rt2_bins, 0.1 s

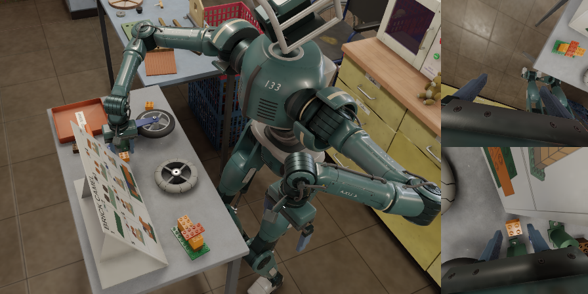R 454 -282 43, 0 0 -100, 96 -28 1, 52. L 321 372 278, 0 0 -100, 0 -100 0, 110. Base. Camera 811 729 1129, -43 -55 -71, -82 57 5

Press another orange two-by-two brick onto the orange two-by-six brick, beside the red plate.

0 128 128 123 128 129 129 134 128 128 128 128 128 128 0 128 128 128
